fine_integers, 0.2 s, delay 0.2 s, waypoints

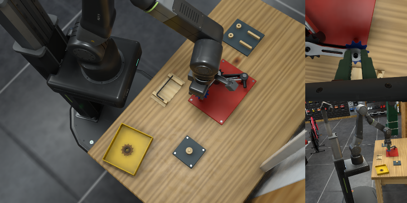R 444 -50 95, 0 0 -100, -18 -98 0, 15. Camera 494 -456 1109, -18 31 -94, 96 28 -9
44411,-4958,9511,31286,-2847,-13,1489

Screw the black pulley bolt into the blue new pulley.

44416,-4913,9584,31298,-2860,-15,0
